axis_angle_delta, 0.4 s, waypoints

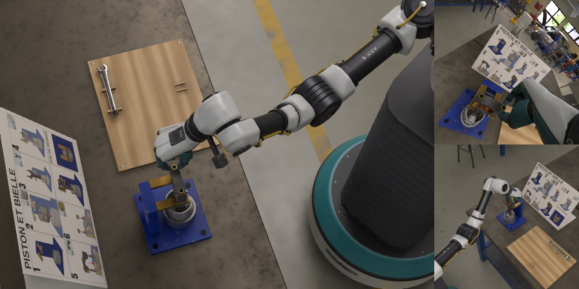R 697 -377 231, 0 0 -100, 81 -58 0, 6, tips 16 32 125, 16 60 125, 7 45 70, -10 41 62, -22 41 56. Base. Camera 1172 132 1751, -34 -28 -90, -67 74 3

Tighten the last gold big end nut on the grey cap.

position: 0.0 0.0 0.0; gripper: 0.1; thumb: -1.3 0.5 0.0; index: 1.2 -0.4 0.0; middle: 0.0 0.0 -0.1; ring: 0.0 0.0 0.0; little: 0.1 0.0 0.0
base: 0.0 0.0 0.0
